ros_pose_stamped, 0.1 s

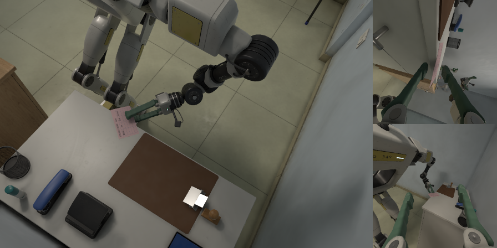R 484 -108 313, -37 93 -7, 85 37 37, 124. L 317 372 1, 76 -61 -23, 18 -14 97, 40. Camera 673 699 961, -42 -13 -90, -50 86 11
right_pose: {position: {x: 0.4838, y: -0.1078, z: 0.3131}, orientation: {x: -0.288, y: -0.672, z: -0.481, w: 0.484}}
right_gripper: {position: 0.1240}
left_pose: {position: {x: 0.3169, y: 0.3722, z: 0.0006}, orientation: {x: 0.706, y: 0.339, z: 0.268, w: 0.561}}
left_gripper: {position: 0.0400}

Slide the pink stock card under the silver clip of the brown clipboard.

right_pose: {position: {x: 0.4837, y: -0.1079, z: 0.3131}, orientation: {x: -0.288, y: -0.672, z: -0.481, w: 0.484}}
left_pose: {position: {x: 0.3166, y: 0.3725, z: 0.0007}, orientation: {x: 0.707, y: 0.339, z: 0.268, w: 0.560}}
left_gripper: {position: 0.0000}
